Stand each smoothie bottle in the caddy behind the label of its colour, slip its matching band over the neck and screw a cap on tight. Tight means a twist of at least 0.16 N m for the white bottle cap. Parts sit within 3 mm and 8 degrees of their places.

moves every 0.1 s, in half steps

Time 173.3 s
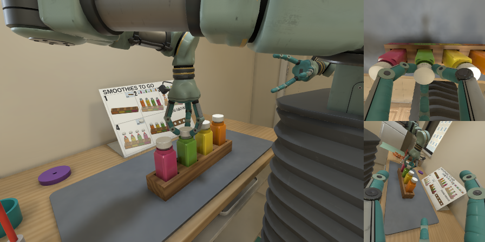C518 R602512426405508470470498595142t500418647i571541647m429541647e702466406 L502545370499600500532501595034t500525645i522488645m478487645e458476317

L498500496500636498500
L498500496500636500500
L498500496500636500500
L498500498498636500500
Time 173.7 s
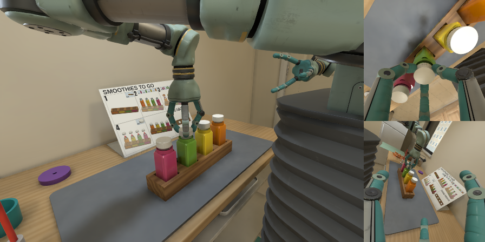C518 R602512426405508470470499595142t500418647i571541647m429541647e702466406 L502545370499600500592501540034t500525645i522488645m478487645e458473317

L498500498498636500500
L498500498498636500500
L498500496500636500500e508474506
L498500496500636500500
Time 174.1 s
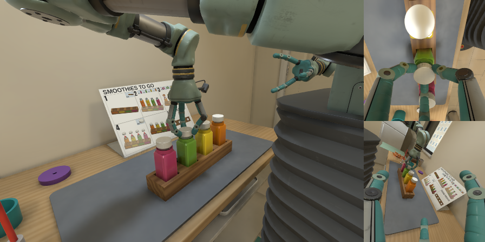C518 R602512426405508470470499595142t500418647i571541647m429541647e702466406 L502545370500600500591500460034t500525645i522488645m478487645e459469318

L498500498500636500500
L498500498500632500500
L498500498498614500500
L498500498500588500500t500484493i480511489m520512490
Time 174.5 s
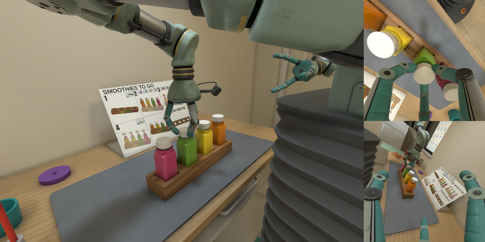C518 R602512426405508470470498595142t500418647i571541647m429541647e702466406 L502545370500600500538500408034t500525645i522488645m478487645e460465318

L498498498500552500500t500495498i493504497m507504497
Lt500501500i501500500m499500500
L500498498500502502500t500502500i501499500m498499500
L500498498500490502500t500503500i502499500m497498500
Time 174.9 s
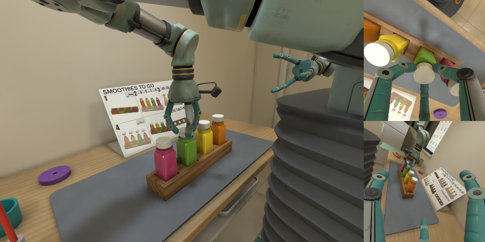C518 R602512426405508470470499595142t500418647i571541647m429541647e702466406 L502545370499600500524500403039t500527646i525487646m476486645e460464318

L500498498500470500500t500504500i503498500m497498500
L500498498500448500500t500505501i504497501m496498501
L500498498502418500500t500504501m497498501
L500498496502394500500t500503501m497498501
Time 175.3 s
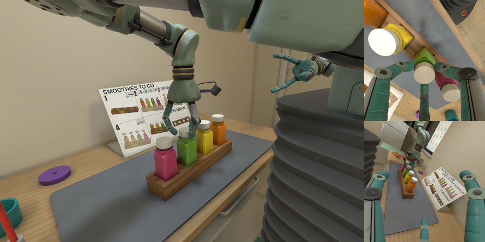C518 R602512426405508470470499595142t500418647i571541647m429541647e702466406 L502545370499600499549500413048t500532646i528484646m473484646e460466318

L500498496502380500500
L498498496500376500500i501499500e496514500
L500498498500378500500t500501500
L500496498500376500500
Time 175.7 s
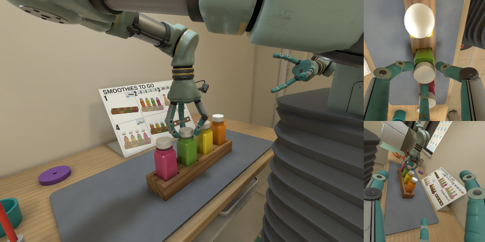C518 R602512426405508470470499595142t500418647i571541647m429541647e702466406 L502545370500600499597500478051t500534647i529483646m471483646e459468318

L500498498502376500500
L500498498502376500500
L500498498502376502500
L500498498500376502500
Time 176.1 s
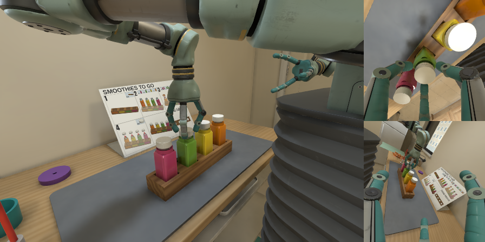C518 R602512426405508470470499595142t500418647i571541647m429541647e702466406 L502545370499600500586501551052t500534647i529483646m471483646e458472317

L500498496500376500500
L500498498500376500500
L500498496502376500500
L500498498502376502500
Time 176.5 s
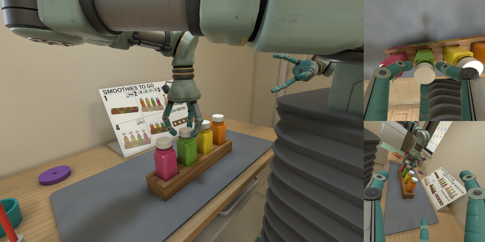C518 R602512426405508470470499595142t500418647i571541647m429541647e702466406 L502545370499600500527501596052t500534647i529483646m471483646e458476317

L500498498502376500500e498520500
L500498498500380500500
L500498498500390500500
L500498498500406500500
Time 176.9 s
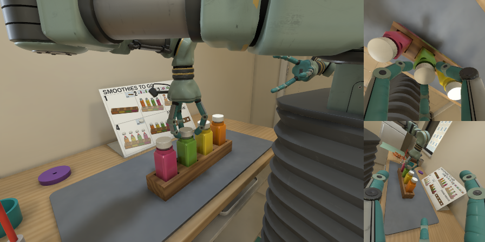C518 R602512426405508470470499595142t500418647i571541647m429541647e702466406 L502545370500600499457500590052t500534647i529483646m471483646e457480317

L500498498502430500500
L500498498500454500500t500495500i497502500m503502500
L500500496500476500500t500488500i490506500m510506500
Lt500488500i490506500m510506500
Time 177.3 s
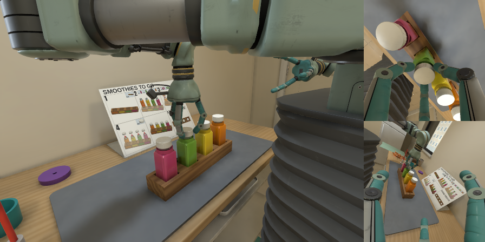C518 R602512426405508470470498595142t500418647i571541647m429541647e702466406 L502545370500600499435500576043t500529647i526485647m474485647e457482317

L500502498t500499500i498501500m502501500
Lt500491496i490506495m511507495
Lt500482491i479512488m522513487
Lt500476488i472516483m529517482
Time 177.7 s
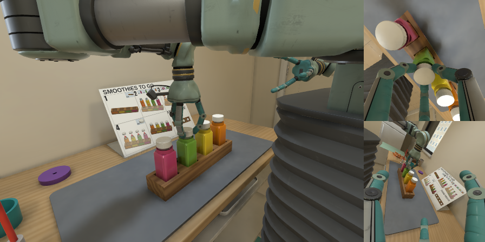C518 R602512426405508470470498595142t500418647i571541647m429541647e702466406 L502545370500600500434500575035t500525646i522487646m477487646e457482317

Lm528516483
L500498496500504500500t500478489i474515484m527516484
L500498496500524500500
L500498496500550500500
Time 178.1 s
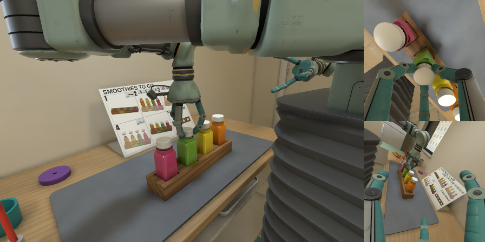C518 R602512426405508470470499595142t500418647i571541647m429541647e702466406 L502545370500600499440500580034t500524646i522487645m477487646e457482317

L500498498500582500500
L500498498500606500500
L500498498500622500500e502472502
L500498496500628500500
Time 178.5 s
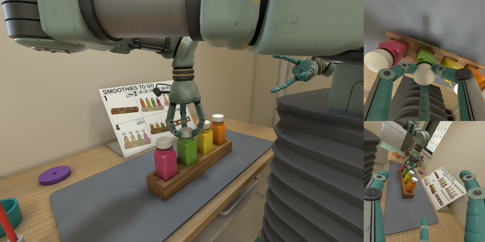C518 R602512426405508470470498595142t500418647i571541647m429541647e702466406 L502545371500600500490500599034t500524646i522487645m477487646e458479317

L500498496500628500500
L498498496500628500500
L498498496498628500500
L498498498498626500500
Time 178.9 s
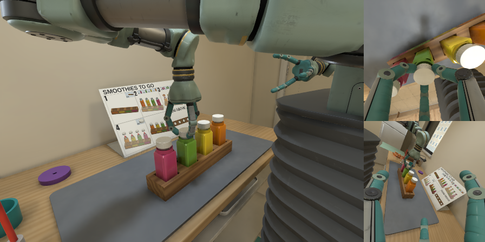C518 R602512426405508470470498595142t500418647i571541647m429541647e702466406 L502546370499600500570501571034t500524646i522487645m477487646e458475317

L500498498498616500500
L500498498500602500500
L498498496500582500500
L498498496500566500500
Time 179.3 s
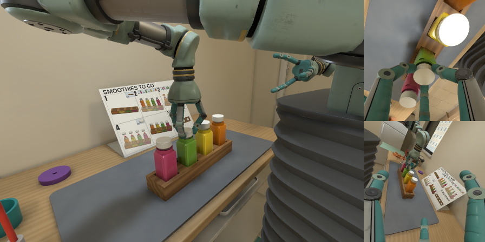C518 R602512426405508470470498595142t500418647i571541647m429541647e702466406 L502546370499600500598501519034t500524646i522487645m477487646e459472318

L498498496500554500500
L500498498500552500500
L500498498500552500500t500479490i475517485e504486506
L498498498500552500500
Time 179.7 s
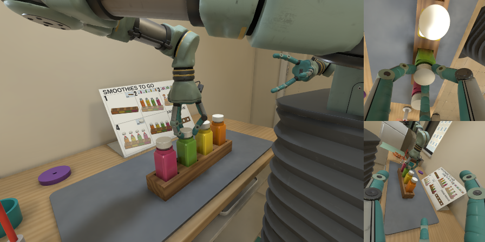C518 R602512426405508470470499595142t500418647i571541647m429541647e702466406 L502546370499600500599501487034t500524646i520486645m476489646e459470318

L498498496500552500500i477518486m530514483
L498498496500552500500
L498498496500552500500i478518486m531512483
L498498496500552500500
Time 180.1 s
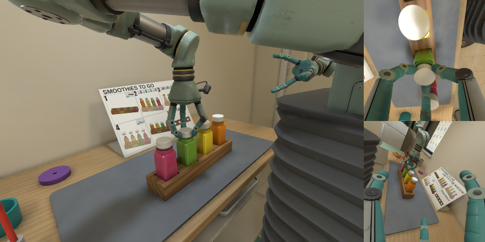C518 R602512426405508470470499595142t500418647i571541647m429541647e702466406 L503546370500600500591500458035t500525646i520485645m474491646e459469318

L498498496500552500500i479519486m532510483
L498498498500552500500i479521486m533507483
L498498498500554500500i481523486m534505483
L498498498500554500500i482525486m534504484
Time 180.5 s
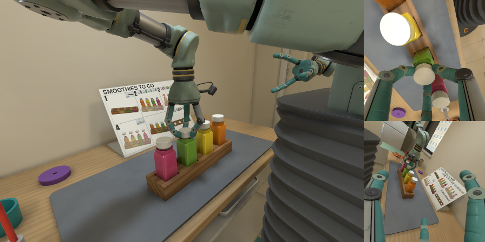C518 R602512426405508470470498595142t500418647i571541647m429541647e702466406 L502546370500600500574500432034t500525646i517482645m475495645e460467318

L498498498500554500500i483527486m534502484
L498498498500554500500i485530485m534499484
L498496498500554500500t499478489i486533484m534497484
L500496500500556500500t499478489i486535484m531494486
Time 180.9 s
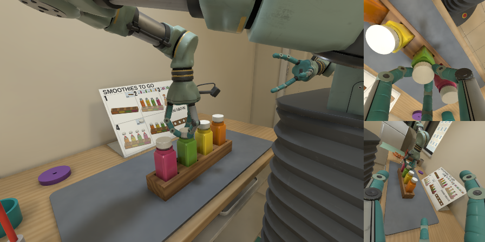C518 R602512426405508470470498595142t500418647i571541647m429541647e702466406 L502546370500600499550500413032t500524645i517479645m479498643e460466318

L502496500500556500500t499478489i486537483m530491487
L504496500500554502500t499478489i487539483m529489488
L504496500500538502500t499478489i488540483m529487488
L506496500500522500500t499479490m526487490
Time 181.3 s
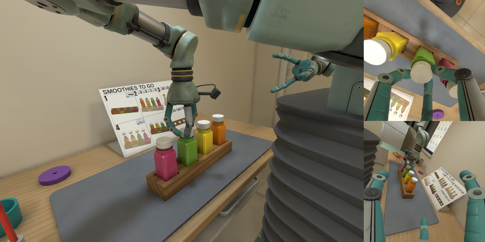C518 R601512426405508470470498595142t500418647i571541647m429541647e702466406 L501546370499600499526499403030t500522645i514474644m482500642e460465318

hold
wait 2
L506494502t499490496i488523492m514495496
Lt500501500i499500500m500500501
L506494502502500500500t500501500i501499500m499499500
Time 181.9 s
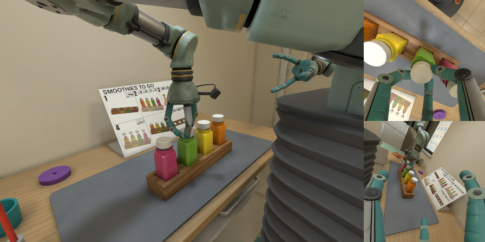C518 R602512426405508470470498595142t500418647i571541647m429541647e702466406 L502546370500600499524499403032t500523645i513473644m481501643e460465318

L504494502502492500500t500502500i504499501m498497500
L502496500500472500500t500503500i505500500m498496500
L500496498500448500500t500507500i508500500m492491501
L500498498500424500500t500508501i511505502m492488503
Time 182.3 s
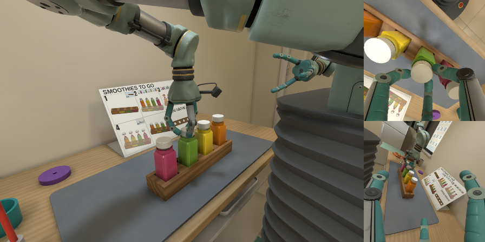C518 R602512426405508470470499595142t500418647i571541647m429541647e702466406 L502545370500600500533500406037t500526645i517472645m479498643e460465318

L500498496500406502500i508506502m493488503e498508502
L500498498500396502500i506507501m496491502
L500498498502392502500i504506500m498495501
L500498498502392500500t500501501
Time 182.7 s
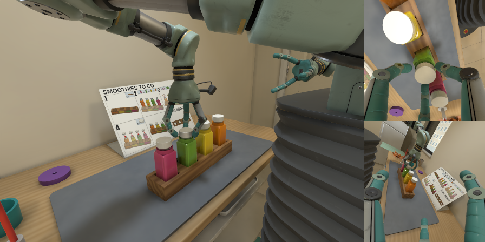C518 R602512426405508470470498595142t500418647i571541647m429541647e702466406 L502545371499600499583500445050t500533646i527480646m471485646e460467318

L500498496502392500500i502503501
L498498496500392500500
L500498498500392500500
L500498498502400500500i500501500
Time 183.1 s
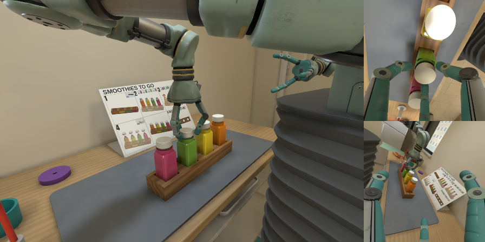C518 R602512426405508470470498595142t500418647i571541647m429541647e702466406 L502545370499600499600501508052t500534647i529483647m471484646e459471318

L500498498502410500500
L500498496502432500500
L500498498500454500500t500495500i496503500m503501501
L500500498500476500500t500487500i489506500m510505501
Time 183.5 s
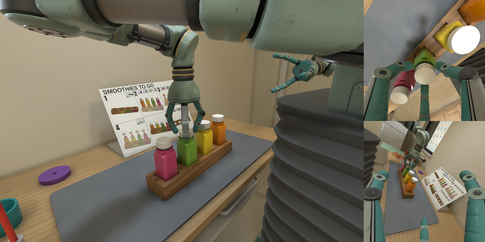C518 R602512426405508470470499595142t500418647i571541647m429541647e702466406 L502545370500600500586500551050t500533647i529484647m471484646e458474317

L500500498t500487500i489506500
Lt500494500i495503500
Lt500496499i498501499m504502499
Lt500488495i487508493m514509493
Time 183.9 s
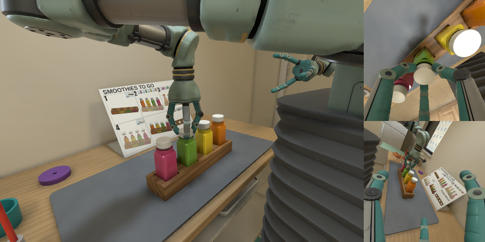C518 R602512426405508470470498595142t500418647i571541647m429541647e702466406 L503545370500600500583500555037t500525648i523487648m476486648e458474317

Lt500480490i476514486m524515486
L498500498t500474486i470517481m530518480
L498500498500504500500m530518481
L498498498500518500500
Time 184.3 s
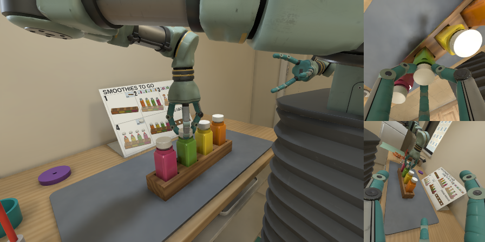C518 R602512426405508470470499595142t500418647i571541647m429541647e702466406 L502546371500600500584500555034t500524647i521488646m478486647e458474317

L500498496500534500500e506488508
L500498496500546500500
L500498496500552500500
L500500496500552500500t500476488i474520482m532516481
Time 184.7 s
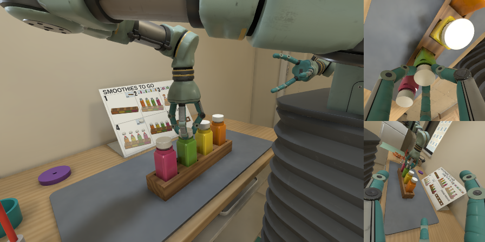C518 R602512426405508470470499595142t500418647i571541647m429541647e702466406 L502546371500600500595500530034t500523646i516484646m473490647e459472317

L500498496500550500500i477522483m535513481
L500498494500542500500i480524484m537510481
L498498496500488500500i482526485m539508481
Li484528485m540505481
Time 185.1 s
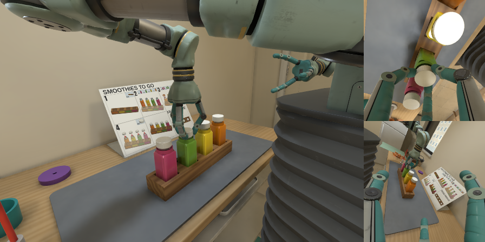C518 R602512426405508470470499595142t500418647i571541647m429541647e702466406 L502546371500600500598500520034t500523647i514483645m472492647e459471318

L498498496
hold
Lt499475488i481527483m539507480
L500496498t500486494i488516492m523505491
L500494498t500499500i499502500m502501500
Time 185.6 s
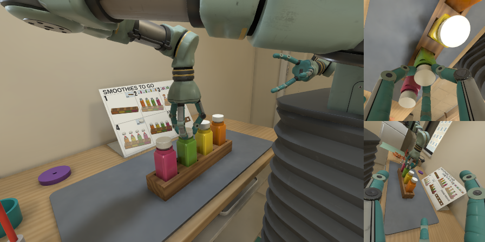C518 R602512426405508470470499595142t500418647i571541647m429541647e702466406 L502546371500600500597500526035t500524647i517484646m473491647e459472318

L498492496t500501500i501500500m499500500
L498492496t500502500i502499500m498498500
Lt500503499i503499499m498497499
Lt500506499i508497499m496495499
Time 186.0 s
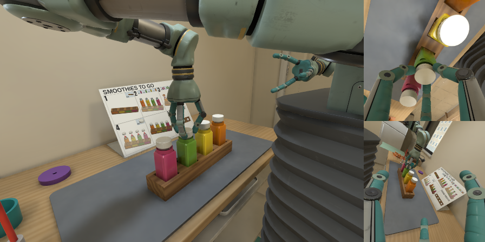C518 R602512426405508470470498595142t500418647i571541647m429541647e702466406 L502545371500600500597500525041t500528647i520482646m470489647e459471317

Lt500511499i512497500m495493499
L500498498t500508500i511498501m497494500
Li507500501m500496500
L500488498
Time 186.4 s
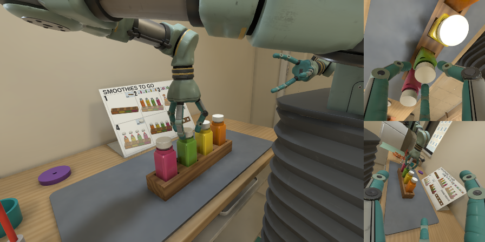C518 R602512426405508470470499595142t500418647i571541647m429541647e702466406 L502545371500600500597500525058t500537647i531481647m467482647e459471317

L500466498
L500436498506500502500
L502410494518500509500
L505396490527500515500
